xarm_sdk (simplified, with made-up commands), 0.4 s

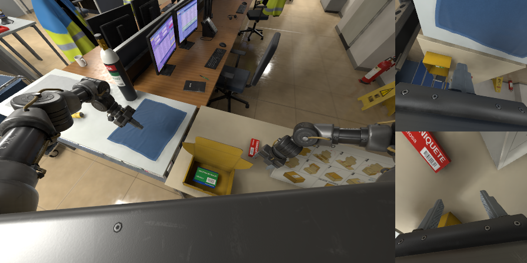R 344 -370 109, 5 13 -99, -72 -68 -12, 75. L 570 282 192, -23 -60 -77, 94 -35 0, 0. Base. Head -4 57. Camera 120 -5 812, 54 -4 -84, -8 -100 0
right.set_servo_cartesian([344.4, -369.7, 108.9, -173.0, 3.4, -46.4])
right.set_gripper_position(580)
left.set_servo_cartesian([569.6, 281.7, 192.2, -179.7, 39.9, 69.7])
left.set_gripper_position(0)
base.move(0.0, 0.0, 0.0)
head.move(-4.4, 57.3)

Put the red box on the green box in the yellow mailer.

right.set_servo_cartesian([451.0, -395.7, 116.6, -178.7, 0.3, -30.4])
left.set_servo_cartesian([569.7, 281.8, 192.2, -179.7, 39.9, 69.7])
